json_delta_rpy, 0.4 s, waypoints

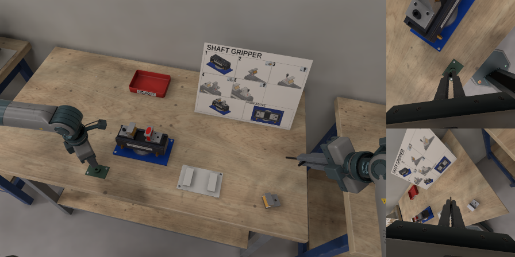R 726 -304 264, 30 49 -82, -33 -75 -57, 5. L 450 322 62, 0 0 -100, -46 -89 0, 12. Base. Camera 249 -193 941, 49 27 -83, 51 -86 3

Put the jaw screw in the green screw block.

{"right": {"position": {"x": 0.1, "y": 0.0, "z": 0.0}, "rotation": {"roll": 0.1, "pitch": 0.0, "yaw": 0.0}, "grip": 0.00}, "left": {"position": {"x": -6.9, "y": -6.4, "z": -30.9}, "rotation": {"roll": 0.1, "pitch": -0.4, "yaw": 0.0}, "grip": 0.00}, "base": {"forward": 0.0, "left": 0.1, "turn_left": 0.0}}
